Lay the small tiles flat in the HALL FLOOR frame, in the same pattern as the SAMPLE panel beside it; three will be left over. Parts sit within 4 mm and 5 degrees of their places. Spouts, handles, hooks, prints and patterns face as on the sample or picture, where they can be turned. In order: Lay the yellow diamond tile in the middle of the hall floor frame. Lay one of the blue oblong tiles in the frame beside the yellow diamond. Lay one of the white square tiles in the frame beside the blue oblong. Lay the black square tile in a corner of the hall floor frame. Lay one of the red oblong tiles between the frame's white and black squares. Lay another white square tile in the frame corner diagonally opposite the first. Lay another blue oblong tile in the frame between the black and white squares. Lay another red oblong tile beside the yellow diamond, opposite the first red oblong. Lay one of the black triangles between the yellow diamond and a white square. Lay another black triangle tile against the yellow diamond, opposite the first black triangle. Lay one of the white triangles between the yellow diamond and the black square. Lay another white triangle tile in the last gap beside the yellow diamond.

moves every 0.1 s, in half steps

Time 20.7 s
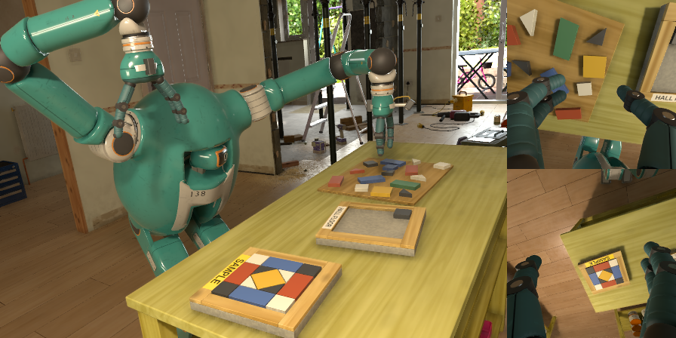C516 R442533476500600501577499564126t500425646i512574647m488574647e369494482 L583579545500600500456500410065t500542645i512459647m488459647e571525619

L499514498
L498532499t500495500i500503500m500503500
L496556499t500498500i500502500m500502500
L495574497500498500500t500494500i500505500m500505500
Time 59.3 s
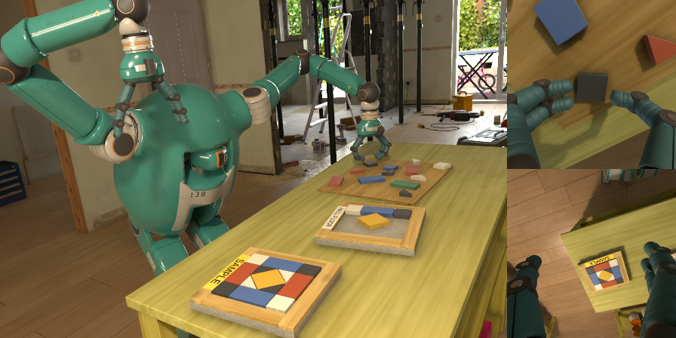C516 R442533476500600501577499564126t500425646i512574647m488574647e369494482 L592608614500600501402500480042t500530629i512471631m488471631e542521663

L502520499
L501516502
L501512502
hold
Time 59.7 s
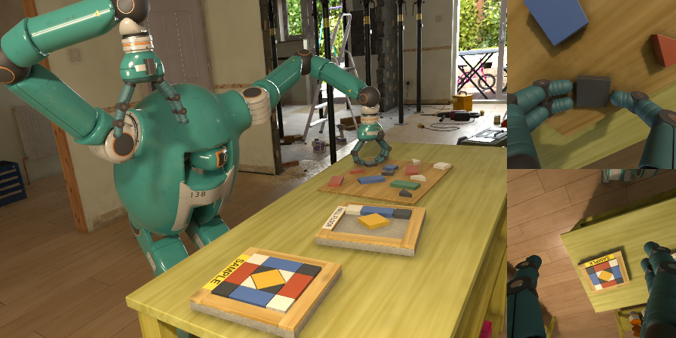C516 R442533476500600501577499564126t500425646i512574647m488574647e369494482 L592612614500600501402500479042t500530629i512471631m488471631e544521662

hold
Lt500494500i500504500m500504500
Lt500493500i500505500m500505500
Li500505500m500505500
Lt500502500i500505500m500505500
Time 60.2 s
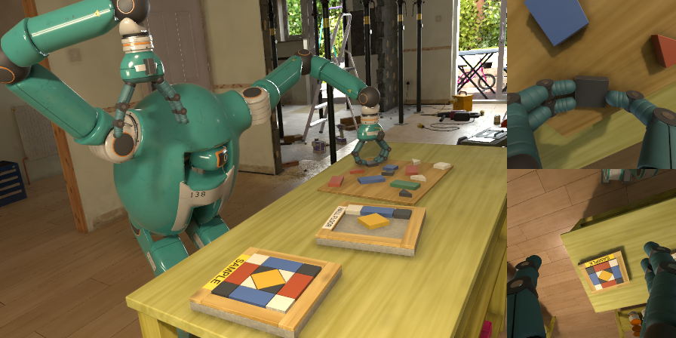C516 R442533476500600501577499564126t500425646i512574647m488574647e369494482 L592612614500600501402500479034t500525630i512474631m488474631e544521662

Lt500502499i500501499m500501499
Lt500499499i500502499m500502499
Lt500497499
Lt500497499i500503499m500503499
Lt500497499
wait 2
L500500500t500497499
L500498500
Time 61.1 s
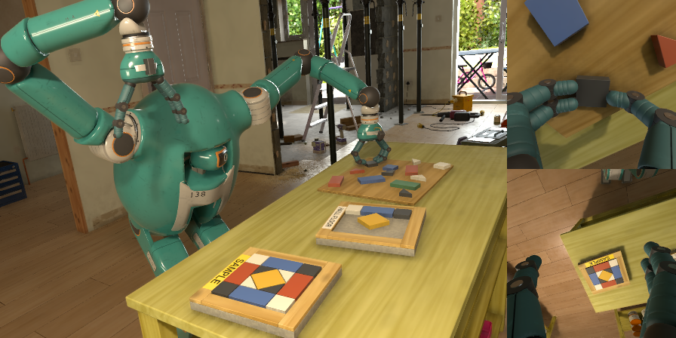C516 R442533476500600501577499564126t500425646i512574647m488574647e369494482 L592611614500600501402500479032t500526629i512477630m488477630e544521662

L500496500
L500496500
L500494500t500496498i500503499m500503499
L500490500t500495498i500504499m500504499
